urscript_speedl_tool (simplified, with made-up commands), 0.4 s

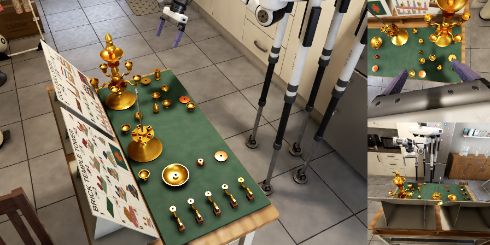R -83 735 1247, -38 87 -32, -64 0 76, 110. Base. Camera 1058, -1 71 71, 100 1 0

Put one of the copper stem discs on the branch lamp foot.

speedl(in_tool([0.000, 0.000, 0.000, 0.00, 0.00, 0.00]), a=5)
rq_move(0)
set_base([-0.078, 0.190, -0.008])
